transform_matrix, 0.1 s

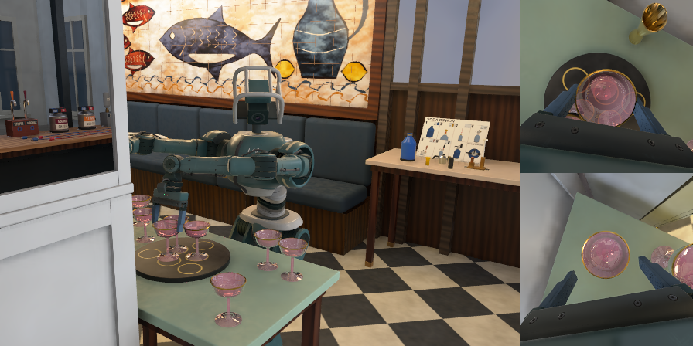R 631 -321 991, 14 -17 -98, -76 -65 0, 110. L 542 42 989, 23 5 -97, 24 -97 1, 92. Base. Camera 1434 1163 1512, -75 -61 -23, -63 77 2
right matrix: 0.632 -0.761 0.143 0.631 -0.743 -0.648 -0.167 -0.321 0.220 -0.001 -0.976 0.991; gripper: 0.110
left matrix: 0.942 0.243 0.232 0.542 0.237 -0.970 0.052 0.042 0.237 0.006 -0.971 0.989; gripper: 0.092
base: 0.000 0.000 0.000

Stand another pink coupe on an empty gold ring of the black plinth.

right matrix: 0.635 -0.756 0.160 0.642 -0.735 -0.655 -0.177 -0.337 0.238 -0.005 -0.971 0.986
left matrix: 0.952 0.200 0.234 0.535 0.196 -0.980 0.042 0.028 0.237 0.006 -0.971 0.985; gripper: 0.086
